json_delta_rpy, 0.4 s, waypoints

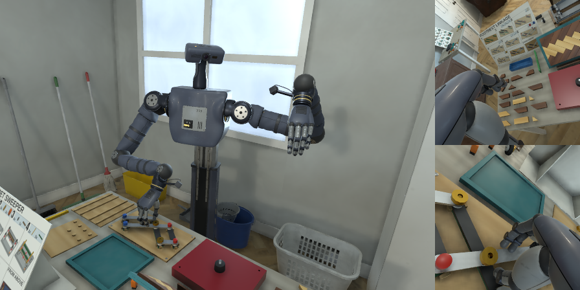R 403 -84 48, 0 1 -100, 95 -30 0, 31, tips 15 24 124, 23 69 125, 6 70 125, -10 41 65, -22 40 59. L 406 452 471, 0 0 -100, -100 0 0, 96, tips 15 12 123, 21 -106 124, 4 -106 125, -13 -107 122, -28 -104 102. Base. Camera 1260 415 718, -92 -24 -30, -27 96 6

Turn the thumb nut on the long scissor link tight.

{"right": {"position": {"x": 19.6, "y": 41.7, "z": 0.0}, "rotation": {"roll": -0.4, "pitch": 0.2, "yaw": -0.3}, "grip": 0.31, "thumb": {"thumb_x": 1.2, "thumb_y": 0.5, "thumb_z": -0.3}, "index": {"index_x": -0.1, "index_y": 0.9, "index_z": -0.3}, "middle": {"middle_x": 0.0, "middle_y": -0.2, "middle_z": -0.1}, "ring": {"ring_x": -0.1, "ring_y": -0.1, "ring_z": -0.5}, "little": {"little_x": 0.4, "little_y": -1.0, "little_z": 1.4}}, "left": {"position": {"x": 2.3, "y": 1.0, "z": -1.6}, "rotation": {"roll": -0.1, "pitch": 0.1, "yaw": 0.0}}}
